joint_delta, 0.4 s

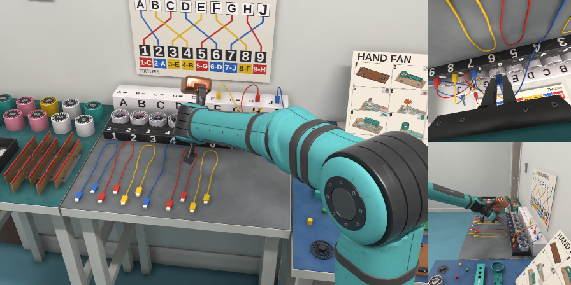R joints 0 5 112 -62 33 82, 809 -106 887, 63 -48 -60, 61 80 0, 13. Base. Camera -111 387 1607, 70 -39 -59, -49 -87 0

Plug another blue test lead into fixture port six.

R518521526261472714487 B500500500
